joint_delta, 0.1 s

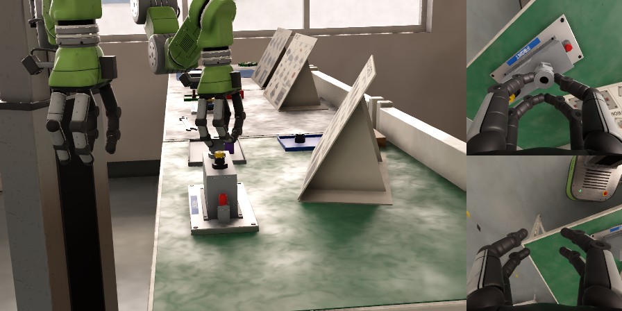R joints 49 -37 96 52 122 146 -24, 316 -471 207, 0 1 -100, -11 99 1, 52, tips 18 -34 147, 18 34 146, -18 34 147, -18 -33 146. L joints -45 -14 49 81 57 -147 4, 363 -75 138, 7 -2 -100, 16 99 -1, 26, tips 18 20 146, 18 -21 147, -18 -5 141, -18 6 141. Torso joints 784. Base. Camera 843 -1200 412, -37 90 -24, 93 37 -3

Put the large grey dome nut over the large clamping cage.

R500500501500500500500499i500500501m500500500r500500500 L500522459530531486249485t500482493i500526490m500509496r500491496 B500500500
